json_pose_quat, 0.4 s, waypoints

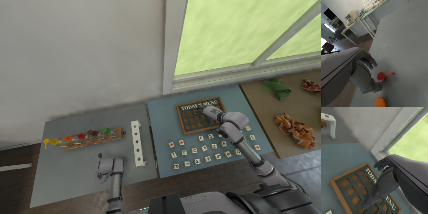R 350 -330 1013, 0 0 -100, 91 42 0, 96, tips 15 -12 123, 26 105 124, 5 106 125, -16 106 122, -40 102 103. L 149 404 816, 0 0 -100, 59 -81 0, 50, tips 14 -14 124, 23 -79 125, 5 -79 125, -11 -40 66, -27 -38 59. Base. Camera 215 -11 1710, 35 -7 -93, -20 -98 0
{"right": {"position": [0.350, -0.330, 1.013], "rotation": [0.000, -0.538, -0.843, 0.000], "gripper": 0.096, "thumb": [0.015, -0.012, 0.123], "index": [0.026, 0.105, 0.124], "middle": [0.005, 0.106, 0.125], "ring": [-0.016, 0.106, 0.122], "little": [-0.040, 0.102, 0.103]}, "left": {"position": [0.149, 0.404, 0.816], "rotation": [0.001, 0.950, 0.312, 0.000], "gripper": 0.050, "thumb": [0.014, -0.014, 0.124], "index": [0.023, -0.079, 0.125], "middle": [0.005, -0.079, 0.125], "ring": [-0.011, -0.040, 0.066], "little": [-0.027, -0.038, 0.059]}, "base": [0.000, 0.000, 0.000]}

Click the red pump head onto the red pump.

{"right": {"position": [0.351, -0.330, 1.012], "rotation": [0.001, -0.536, -0.844, -0.005]}, "left": {"position": [0.149, 0.404, 0.812], "rotation": [0.002, 0.950, 0.313, -0.001], "gripper": 0.051, "middle": [0.005, -0.080, 0.125]}}
